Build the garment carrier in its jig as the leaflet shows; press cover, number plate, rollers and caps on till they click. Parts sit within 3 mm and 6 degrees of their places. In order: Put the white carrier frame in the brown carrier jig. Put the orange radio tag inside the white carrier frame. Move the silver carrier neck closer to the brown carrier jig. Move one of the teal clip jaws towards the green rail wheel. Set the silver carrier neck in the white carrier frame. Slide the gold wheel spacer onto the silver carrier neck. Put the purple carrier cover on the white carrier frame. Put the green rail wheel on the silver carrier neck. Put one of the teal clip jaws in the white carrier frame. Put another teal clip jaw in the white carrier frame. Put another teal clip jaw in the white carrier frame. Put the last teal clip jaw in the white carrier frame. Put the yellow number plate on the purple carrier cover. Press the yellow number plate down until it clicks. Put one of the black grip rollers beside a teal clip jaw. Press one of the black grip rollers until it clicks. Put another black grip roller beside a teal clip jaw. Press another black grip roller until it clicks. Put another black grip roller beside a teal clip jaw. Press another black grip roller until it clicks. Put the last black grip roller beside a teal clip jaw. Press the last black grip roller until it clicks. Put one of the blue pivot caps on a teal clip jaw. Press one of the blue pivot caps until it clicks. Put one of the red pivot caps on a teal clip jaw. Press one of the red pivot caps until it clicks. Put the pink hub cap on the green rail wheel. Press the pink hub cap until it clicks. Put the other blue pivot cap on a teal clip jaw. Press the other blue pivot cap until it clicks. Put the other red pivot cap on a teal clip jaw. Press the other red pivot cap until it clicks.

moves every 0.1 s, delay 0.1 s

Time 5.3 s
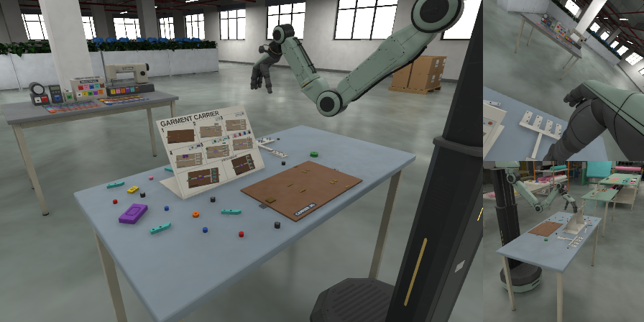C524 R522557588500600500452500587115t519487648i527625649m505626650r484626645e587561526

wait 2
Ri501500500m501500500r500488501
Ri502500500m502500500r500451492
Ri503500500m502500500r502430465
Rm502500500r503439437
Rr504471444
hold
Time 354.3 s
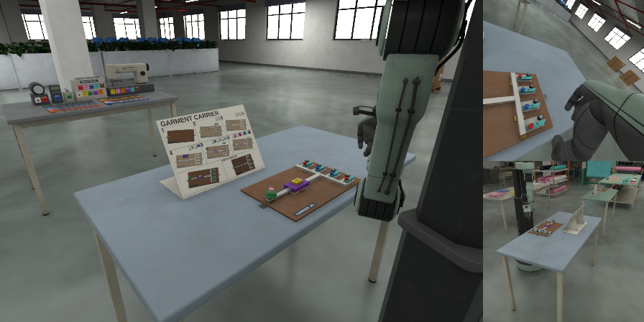C524 R612600497500600500514500599039t519516639i520596640m508553589r487548580e585599408

hold
hold
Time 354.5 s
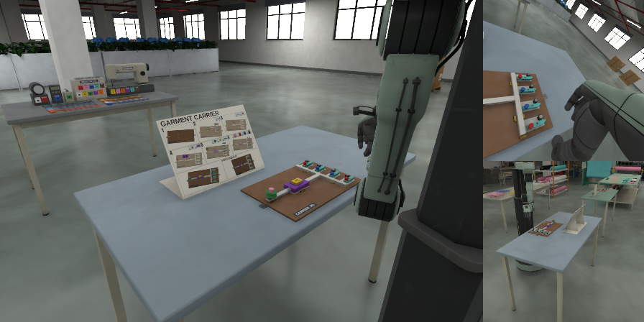C524 R612600497500600500514500599039t519516639i520596640m508553589r487548580e585599408

done
